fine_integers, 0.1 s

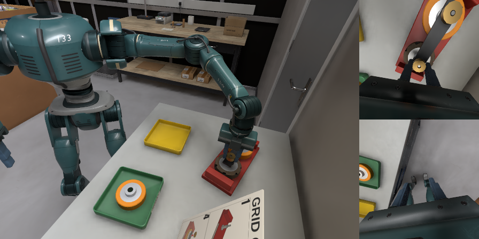R 453 -88 206, 0 -1 -100, 0 -100 1, 51. L 474 566 93, -1 0 -100, 61 80 0, 30. Base. Camera 837 263 583, -76 22 -61, 25 97 4
45291,-8808,20646,31356,7,56,5054,47411,56593,9253,-10018,-29717,6,3031,0,0,0

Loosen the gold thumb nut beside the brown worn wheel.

45331,-8784,20654,31352,7,53,5054,47422,56727,9153,-9993,-29644,-58,4031,2,-12,0
